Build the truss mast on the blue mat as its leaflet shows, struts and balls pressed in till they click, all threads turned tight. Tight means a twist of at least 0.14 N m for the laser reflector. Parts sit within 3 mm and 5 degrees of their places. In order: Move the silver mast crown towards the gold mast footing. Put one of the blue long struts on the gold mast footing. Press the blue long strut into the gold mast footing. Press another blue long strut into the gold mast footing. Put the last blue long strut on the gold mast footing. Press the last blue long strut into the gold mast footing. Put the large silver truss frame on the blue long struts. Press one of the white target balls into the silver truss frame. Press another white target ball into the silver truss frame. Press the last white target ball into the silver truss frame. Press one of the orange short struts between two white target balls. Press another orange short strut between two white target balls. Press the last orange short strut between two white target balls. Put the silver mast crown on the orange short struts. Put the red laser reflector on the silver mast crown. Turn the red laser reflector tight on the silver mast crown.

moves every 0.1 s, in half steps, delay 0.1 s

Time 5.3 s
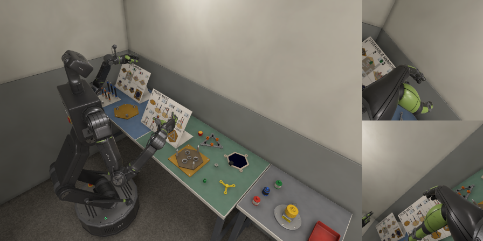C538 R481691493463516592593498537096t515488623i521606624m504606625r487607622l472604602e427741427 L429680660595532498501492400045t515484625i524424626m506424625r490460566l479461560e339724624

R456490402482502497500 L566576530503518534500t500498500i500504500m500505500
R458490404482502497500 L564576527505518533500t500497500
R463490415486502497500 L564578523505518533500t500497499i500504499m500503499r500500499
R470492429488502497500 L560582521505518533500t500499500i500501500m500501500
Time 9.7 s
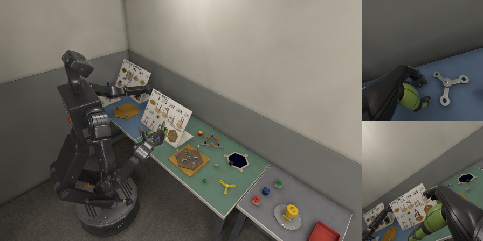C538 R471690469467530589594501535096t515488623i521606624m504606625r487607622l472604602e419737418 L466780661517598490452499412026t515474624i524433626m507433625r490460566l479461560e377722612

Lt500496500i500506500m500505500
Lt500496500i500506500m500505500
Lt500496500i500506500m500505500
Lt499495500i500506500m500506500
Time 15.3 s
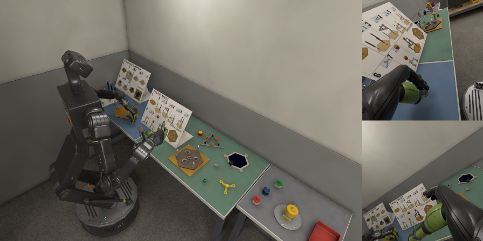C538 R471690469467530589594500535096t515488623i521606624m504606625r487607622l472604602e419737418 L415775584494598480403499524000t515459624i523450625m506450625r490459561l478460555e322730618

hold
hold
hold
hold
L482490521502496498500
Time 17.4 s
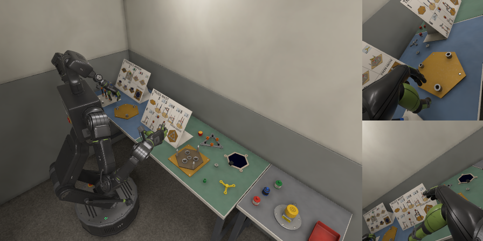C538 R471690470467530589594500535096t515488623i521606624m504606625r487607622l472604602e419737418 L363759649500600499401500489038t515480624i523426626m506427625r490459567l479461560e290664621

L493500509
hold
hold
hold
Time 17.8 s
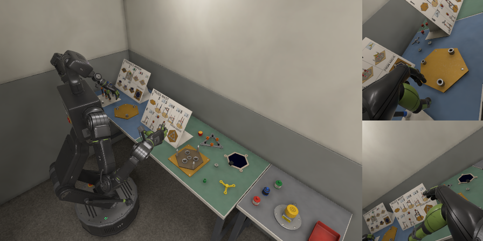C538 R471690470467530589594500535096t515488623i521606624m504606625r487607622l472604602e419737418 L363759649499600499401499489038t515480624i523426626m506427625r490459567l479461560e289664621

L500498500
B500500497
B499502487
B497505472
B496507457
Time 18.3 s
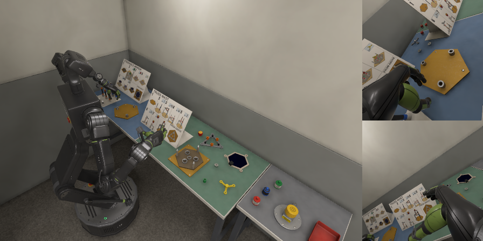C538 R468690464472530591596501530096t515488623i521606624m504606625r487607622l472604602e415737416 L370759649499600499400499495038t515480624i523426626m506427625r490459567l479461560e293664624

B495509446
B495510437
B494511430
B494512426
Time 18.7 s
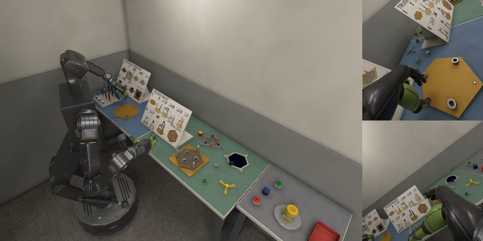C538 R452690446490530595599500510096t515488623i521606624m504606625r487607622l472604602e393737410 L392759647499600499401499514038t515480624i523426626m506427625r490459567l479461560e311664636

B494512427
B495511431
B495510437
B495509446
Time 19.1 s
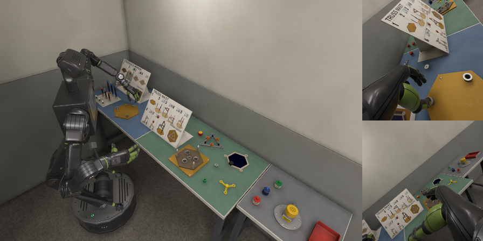C538 R433690432509530595600500490096t515488623i521606624m504606625r487607622l472604602e367737408 L415759641499600500406499533038t515480624i523426626m506427625r490459567l479461560e334664647

B496507459
B498504473
B499502487
hold
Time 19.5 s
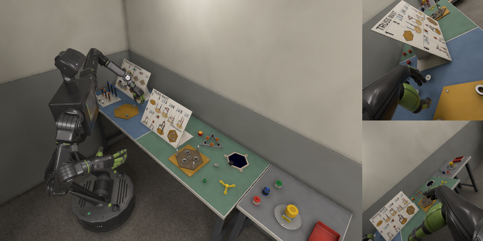C538 R426689428516530594599500483096t515488623i521606624m504606625r487607622l472604602e356737409 L422759638499600500408499540038t515480624i523426626m506427625r490459567l479461560e344664649

hold
hold
hold
L516492519
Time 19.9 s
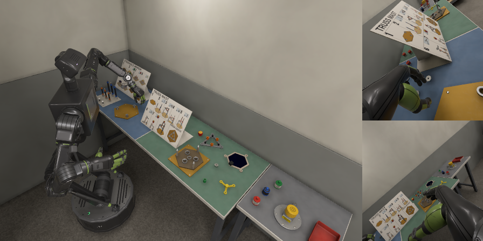C538 R426690428516530594599500484096t515488623i521606624m504606625r487607622l472604602e356737409 L422759638499600500408499540038t515480624i523426626m506427625r490459567l479461560e344664649

L537486541
L560484553
L578488555
L591502540
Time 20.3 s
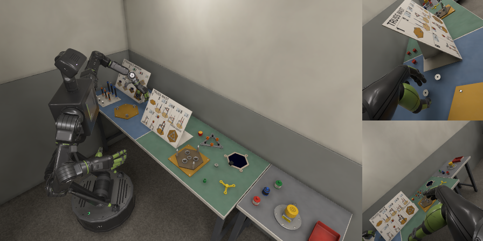C538 R426690428516530594599500484096t515488623i521606624m504606625r487607622l472604602e356737409 L436757649499600499408499540038t515480624i523426626m506427625r490459567l479461560e348674651

L599514520502502500500
L604522507
L606524499502500498500
L605526495
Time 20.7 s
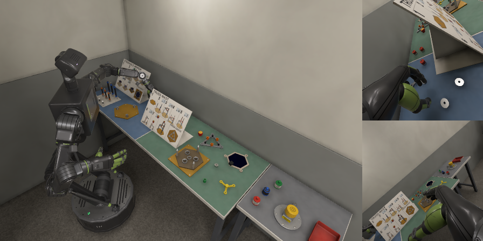C538 R427690428515530594599500484096t515488623i521606624m504606625r487607622l472604602e356737408 L458762650499600499409499540038t515480624i523426626m506427625r490459567l479461560e364700648

L601524494
L587520495502502498500
L567514496
L536506499
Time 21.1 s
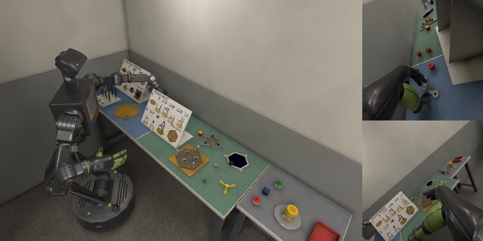C538 R427690428515530594599501484096t515488623i521606624m504606625r487607622l472604602e356737409 L475767649498600499409499541038t515480624i523426626m506427625r490459567l479461560e384710640

L512500499
hold
hold
L505506506
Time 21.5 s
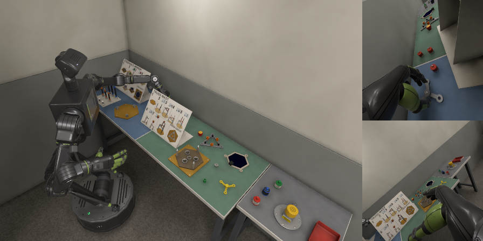C538 R427690428515530594599500484096t515488623i521606624m504606625r487607622l472604602e356737409 L475767649499600499409499541038t515480624i523426626m506427625r490459567l479461560e385710639

L513514511500502500500
L517518511
L517518509502504500500
L511524507
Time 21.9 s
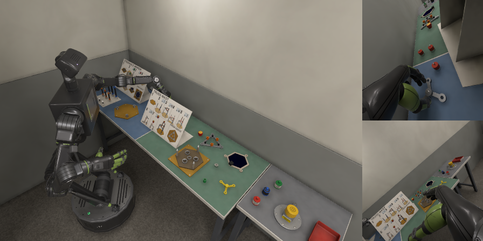C538 R427690428515530594599500484096t515488623i521606624m504606625r487607622l472604602e356737409 L478771652498600499410499543038t515480624i523426626m506427625r490459567l479461560e392711635

L506528504
L502532502
L500528500
L498518498
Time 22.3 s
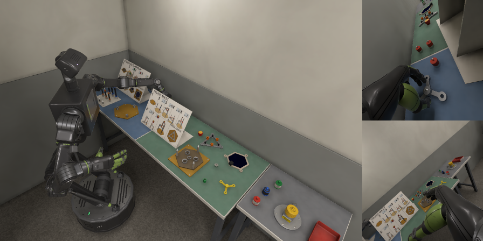C538 R427690428515530594599500484096t515488623i521606624m504606625r487607622l472604602e356737409 L479778652498600500410499543038t515480624i523426626m506427625r490459567l479461560e396713631

hold
hold
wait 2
Lt500495500i500507499m500505500
hold
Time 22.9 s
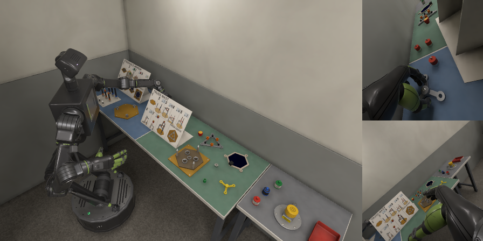C538 R427690428515530594599500484096t515488623i521606624m504606625r487607622l472604602e356737409 L479779652498600500410498543033t515477624i524430625m506429625r490459567l479461560e397713631

Lt500495500i500506500m500505500
Lt500496500i500504500m500505500
Lt500496500i500504500m500505500
Lt500496500i500505500m500505500
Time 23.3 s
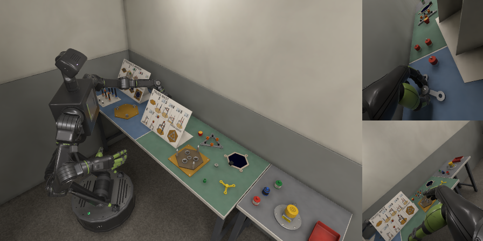C538 R427690428515530594599500484096t515488623i521606624m504606625r487607622l472604602e356737409 L479779652498600500410498543022t515472624i524435625m506436625r490459567l479461560e396713631

Lt500496500i500501500m500505500
Lt500496500i500499500m500505500
Lt500498499i500503499m500501499r500500499
Lt500493498i500505499m500503498r500500498l500500499
L498496502t500492498i499506499m500504498r500500497l500500497
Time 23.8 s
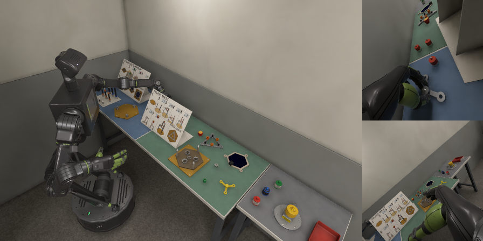C538 R427690428515530594599500484096t515488623i521606624m504606625r487607622l472604602e356737409 L479779652498600500410498543018t515471624i524437625m506438625r490459566l479461559e396713631

L498478500i499504499r500500497
L498460500t501492498i499504499r500500497l501500497
L496450500m500504498r500500497
L494446501t501491498r500500497l501499498
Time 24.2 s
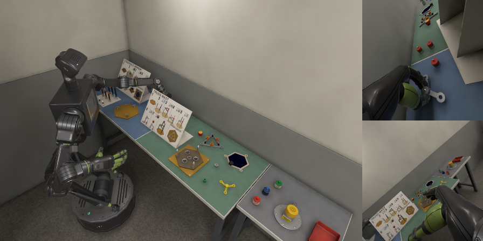C538 R427690428515530594599500484096t515488623i521606624m504606625r487607622l472604602e356737409 L479771652498600500410498543018t515470624i524438625m506438625r490460562l479461556e394711633

L484436505t501490498i499505499m500505498r500500497l500500498e469474532
L471424506t501489497r500500497l500500498
L461414507i499506498m499506498l500500498
L457410506t501489497r500499498l500499498
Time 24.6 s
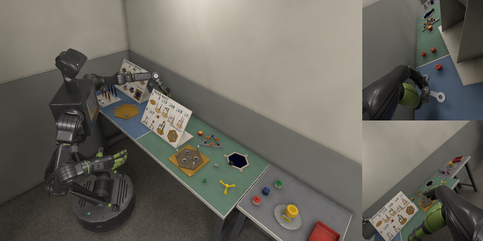C538 R427690428515530594599500484096t515488623i521606624m504606625r487607622l472604602e356737408 L473755654499600500410499543017t515470624i524438626m506438625r491460559l479460553e385705641

L455410506
L457408506m500505498r499499498l500499499
L457408506500500502500
L459408507
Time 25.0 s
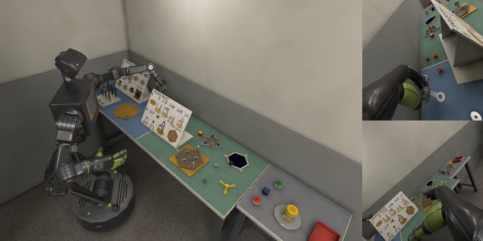C538 R427690428515530594599500484096t515488623i521606624m504606625r487607622l472604602e356737408 L466738655499600500410499543017t515470624i524438625m506438625r490459557l479459552e375697647

L459410507r500498499l500499499
L461414507500502500500
L465426507
L474442504
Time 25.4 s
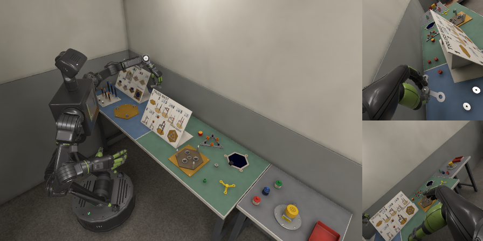C538 R427690428515530594599500484096t515488623i521606624m504606625r487607622l472604602e356737408 L457719656499600500410499544017t515470624i524438625m506438625r490457556l478458551e369691649

L486466503
hold
hold
hold
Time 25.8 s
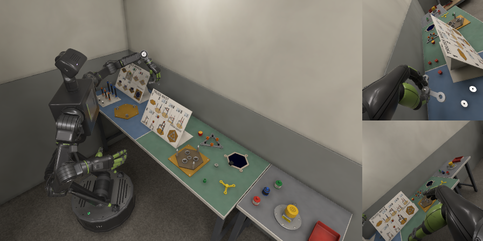C538 R427690428515530594599500484096t515488623i521606624m504606625r487607622l472604602e356737408 L456716657498600500410499544017t515470624i524438625m506438625r490457556l478458551e369690650

L498498498
hold
L489502491500502500500e486488505
L472510478500510500500
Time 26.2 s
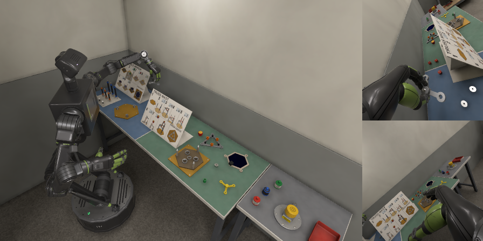C538 R427690428515530594599500484096t515488623i521606624m504606625r487607622l472604602e356737408 L454717655498600500411498545017t515470624i524438625m506438625r490457556l478458551e368689650

L451516460500516500500
L434522446500522500500
L425526441498526500500
L423528437498528500500
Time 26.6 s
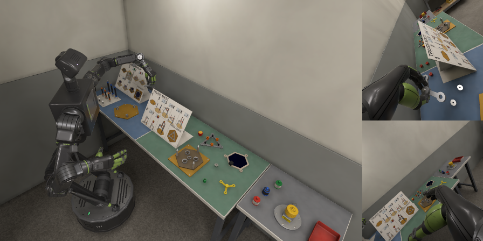C538 R427690428515530594599500484096t515488623i521606624m504606625r487607622l472604602e356737408 L443722646498600500418498557017t515470624i524438625m506438625r490457556l478458551e353681652

L425528438498528500500
L425528436498528500500
L429530434498526500500
L436532428498526500500
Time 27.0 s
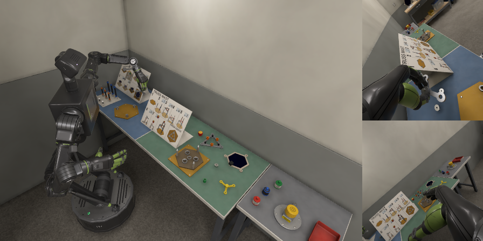C538 R427690428515530594599500484096t515488623i521606624m504606625r487607622l472604602e356737408 L427728633499600500431499572017t515470624i524438625m506438625r490457556l478458551e340668649

L448532421498528502500
L467534415500528502500
L487534411500528500500
L508534410498526500500
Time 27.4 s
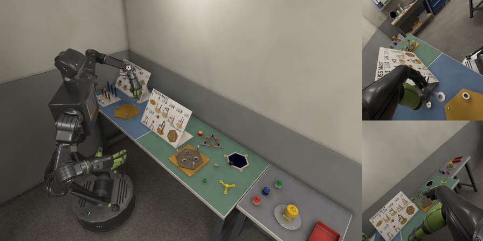C538 R426690428516530594599500484096t515488623i521606624m504606625r487607622l472604602e356737408 L419736614498600501447499585017t515470624i524438625m506438625r490457556l478458551e340667649

L523532412498526500500
L535530413500526500500
L543528415500526500500
L545528415500526498500
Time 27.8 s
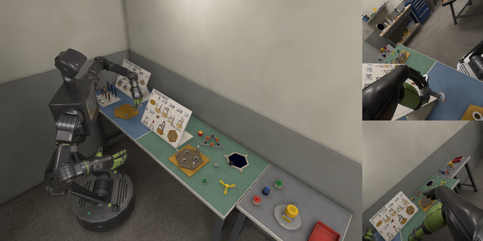C538 R427690428516530594599500484096t515488623i521606624m504606625r487607622l472604602e356737408 L426743595498600500465499594017t515470624i524438625m506438625r490457556l478458551e356686651

L545528417500526498500e592590478
L543526417500526498500e595574468
L538522425500524500500
L531520438500520500500
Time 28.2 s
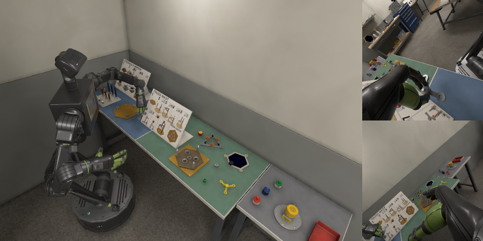C538 R427690428515530594599500484096t515488623i521606624m504606625r487607622l472604602e356737408 L436750576498600500486499599017t515470624i524438625m506438625r490457556l478458551e376703645

L521512460498512498500
L507504483498506498500
hold
hold
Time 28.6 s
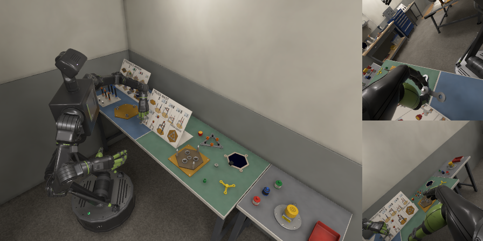C538 R427690428515530594599500484096t515488623i521606624m504606625r487607622l472604602e356737408 L438751572498600500490500599017t515470624i524438625m506438625r490457556l478458551e381707642

hold
B500499503
B500494514
B500488529
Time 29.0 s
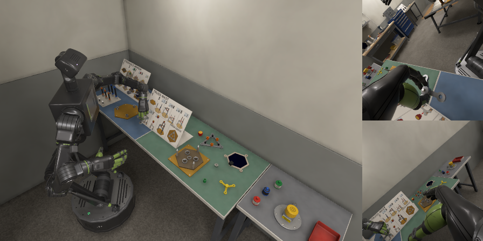C538 R429689429513530594599500486096t515488623i521606624m504606625r487607622l472604602e358737408 L437751574499600499487500599017t515470624i524438625m506438625r490457556l478458551e379707641

B500482543
B501477555
B501473565
B501471571
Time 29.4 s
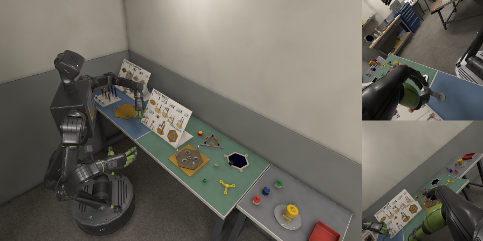C538 R445690433497530595600500503096t515488623i521606624m504606625r487607622l472604602e376737401 L427751577499600499470500595017t515470624i524438625m506438625r490457556l478458551e361707635

B501470573
B502471572
B502473567
B501476559
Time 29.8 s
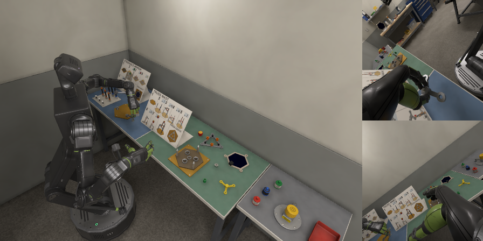C538 R460690441479530593598500522096t515488623i521606624m504606625r487607622l472604602e402737397 L417751580499600499453500588017t515470624i524438625m506438625r490457556l478458551e338707623

B500480549
B500485536
B500491521
hold
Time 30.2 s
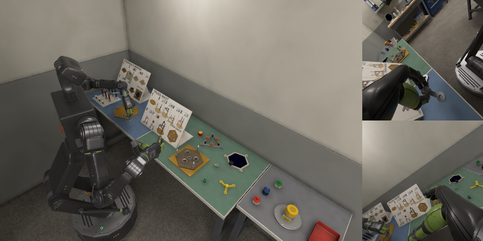C538 R470690448468530590594500533096t515488623i521606624m504606625r487607622l472604602e416737397 L410751580499600499443500582017t515470624i524438625m506438625r490457556l478458551e326707614

hold
hold
hold
hold
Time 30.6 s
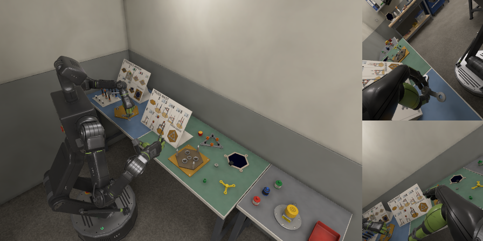C538 R469690448468530590594500533096t515488623i521606624m504606625r487607622l472604602e416737397 L410751581499600499443500582017t515470624i524438625m506438625r490457556l478458551e327707614

L500518502
L499540506
L497560508
L497570510502498500500
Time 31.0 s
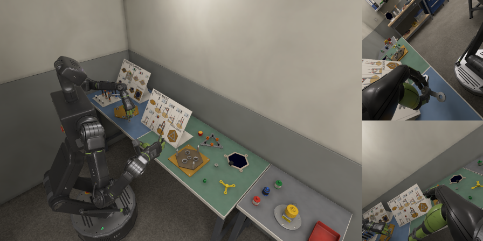C538 R469690448469530590594500533096t515488623i521606624m504606625r487607622l472604602e416737397 L410759582499600499443500582017t515470624i524438625m506438625r490457556l478458551e326710613

L497566510
L499556506
L500546502
L500538500
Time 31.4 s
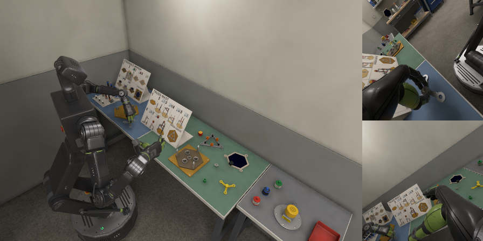C538 R469690448469530590594500533096t515488623i521606624m504606625r487607622l472604602e416737397 L409773583498600500443499582017t515470624i524438625m506438625r490457556l478458551e326714611

L500520502
L498506500
hold
L498498500
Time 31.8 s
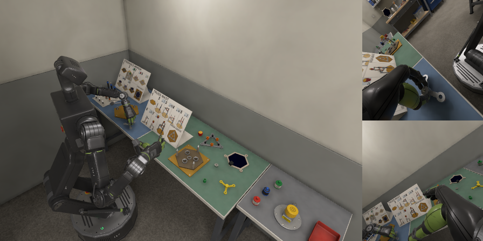C538 R469690448469530590594500533096t515488623i521606624m504606625r487607622l472604602e416737397 L409775583498600501443499582017t515470624i524438625m506438625r490457556l478458551e326715610

hold
L500508500498500502500
L500518500496500504500
L500518500496500504500
L500512500
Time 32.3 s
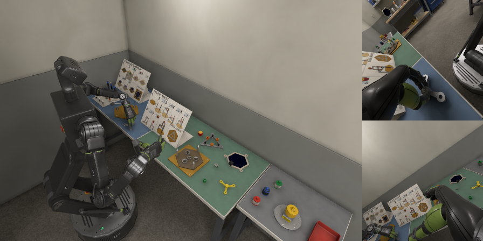C538 R469690448469530590594500533096t515488623i521606624m504606625r487607622l472604602e416737397 L409778583496600498443499582017t515470624i524438625m506438625r490457556l478458551e328717610

hold
hold
hold
L500500502
L500502502
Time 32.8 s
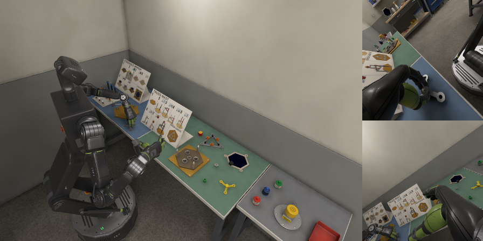C538 R469690448469530590594500533096t515488623i521606624m504606625r487607622l472604602e416737397 L409779583496600498443499582017t515470624i524438625m506438625r490457556l478458551e328717610

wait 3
Lt500494498i500503499m500502499
Lt499500500i500501500m500501500
Lt500502500i500498500m500498500
L498502500t500504500i500496500m500496500
L498502500t500510500i500489500m500488500r500501502l500501501
Li500489500m500490500r500503503l501503503
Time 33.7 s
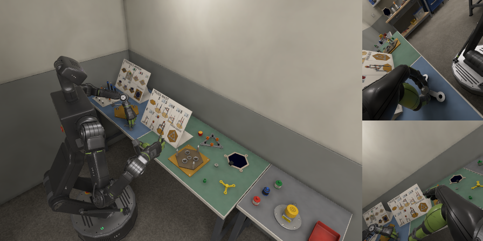C538 R469690448469530590594500533096t515488623i521606624m504606625r487607622l472604602e416737397 L409780583496600498443499582032t515477624i524431625m506430625r490458557l478459551e328718610

Lt500505500i500490500r500502506l500501504
Li500493500r500501504l500501503
Ll500499504
Li500498500r500500502l501501504
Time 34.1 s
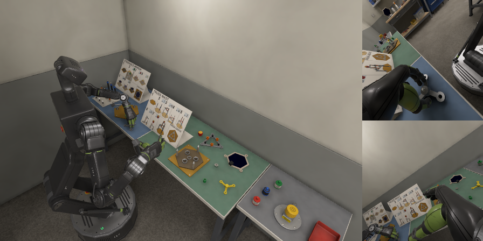C538 R469690448469530590594500533096t515488623i521606624m504606625r487607622l472604602e416737397 L409780583496600498443499582040t515480624i524424625m506426625r490459561l478460555e328718610

Ll501501504
Li500501500r500500502
Lr500500502
Li500502500r500500502
Li500502500r500500502
Li500503500e505486508
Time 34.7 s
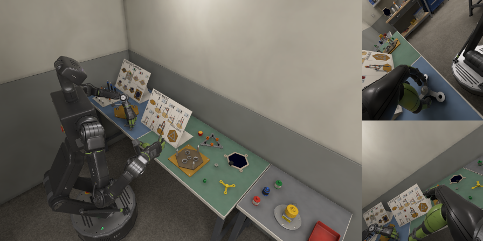C538 R469690448469530590594500533096t515488623i521606624m504606625r487607622l472604602e416737397 L409780583496600498443499582040t515480624i524424625m506426625r490460565l479461559e328718610

Le509468517
Le512458521
L500500500i500502501e514454521
Le517460517
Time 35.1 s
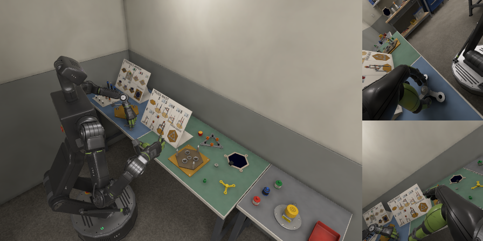C538 R469690448469530590594500533096t515488623i521606624m504606625r487607622l472604602e416737397 L410780583496600498443499582039t515480624i524427625m506426625r490460566l479461559e330710614

L498500500e517460515
Le519462514
L498502500500502502500e519458514
Le523460512
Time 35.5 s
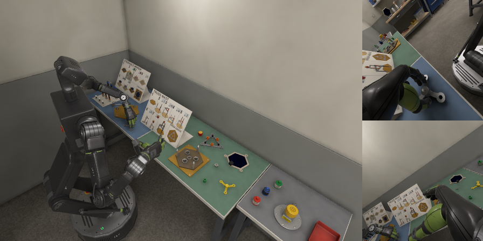C538 R469690448469530590594500533096t515488623i521606624m504606625r487607622l472604602e416737397 L410780583496600498443499582038t515480624i524428626m506426625r490460566l479461559e334701617

L496502500i500499499e521462510
Le521462508
Le528460506
Le530462505
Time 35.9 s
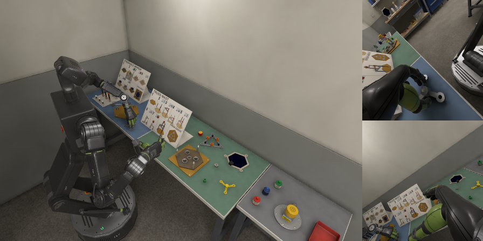C538 R469690448469530590594500533096t515488623i521606624m504606625r487607622l472604602e416737397 L409780583496600498443499582038t515480624i523427625m506426625r490460566l479461559e339692619

Le526460504
L498502498e528460502
Le528464500
Li500499501e530466499
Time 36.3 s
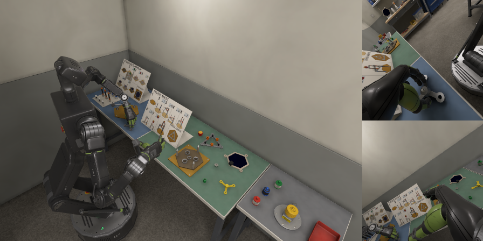C538 R469690448468530590594500533096t515488623i521606624m504606625r487607622l472604602e416737397 L409780583497600498443499582038t515480624i523427625m506426625r490460566l479461559e344684619

Re498500500 Le532466497
Re498500498 Le530470497
L498502500500500502500
hold
